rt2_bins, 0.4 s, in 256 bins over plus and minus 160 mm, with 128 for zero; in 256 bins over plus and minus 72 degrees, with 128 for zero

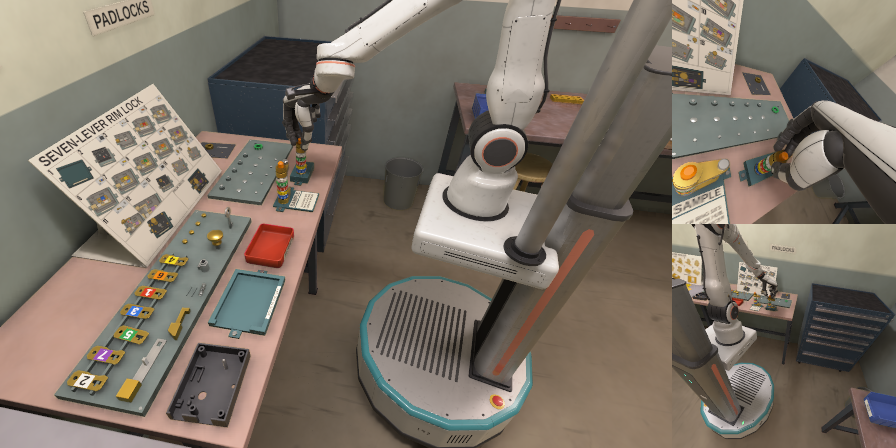R 574 -4 947, 2 -3 -100, 83 -55 3, 19, tips 21 46 176, 34 85 178, 8 87 177, -14 61 80, -31 59 73. Base. Camera 148 850 1443, 26 -72 -65, -93 -36 3

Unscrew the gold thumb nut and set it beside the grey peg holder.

0 128 128 128 128 128 146 248 128 128 128 128 128 128 128 128 128 128 128 128 128 128 128 128 128 128
